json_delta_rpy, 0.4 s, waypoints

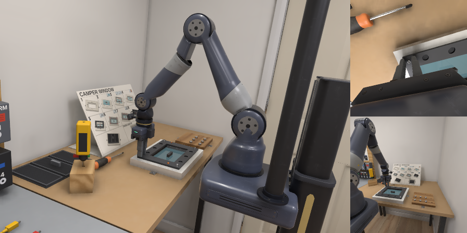R 461 30 51, 0 -1 -100, 1 -100 1, 19. Base. Camera -28 899 481, 37 -90 -25, -91 -40 11

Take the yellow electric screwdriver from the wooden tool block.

{"arm": {"position": {"x": -0.3, "y": 0.4, "z": 5.5}, "rotation": {"roll": 0.3, "pitch": -0.2, "yaw": 0.2}, "grip": 0.18}, "base": {"forward": 0.1, "left": 0.0, "turn_left": 0.0}}
